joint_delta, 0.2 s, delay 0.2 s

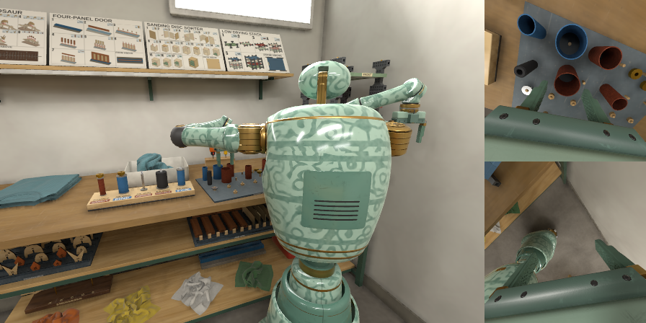R joints 111 -20 63 124 10 140 15, 319 -419 267, 0 0 -100, 0 -100 0, 110. L joints 94 74 -78 110 -130 117 33, 457 390 114, -1 0 -100, 59 -81 -1, 66. Torso joints 249. Base. Camera -737 209 445, 96 7 -26, 7 -100 -1

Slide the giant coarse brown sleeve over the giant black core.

L494495501498502491508500 B500500500
